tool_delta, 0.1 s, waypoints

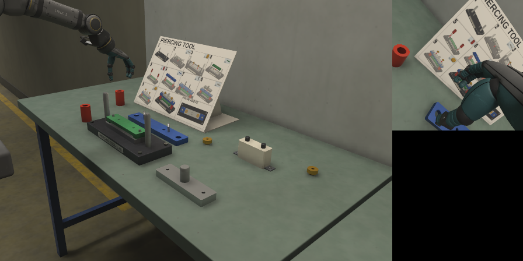R -268 339 1263, 0 100 -1, 76 1 65, 59, tips 13 3 105, 21 75 105, 6 75 105. Base. Camera 500, 1 40 92, 100 -2 0

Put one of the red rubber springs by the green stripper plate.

R612551536500499500501t500500500i500500500m500500500 B500500500
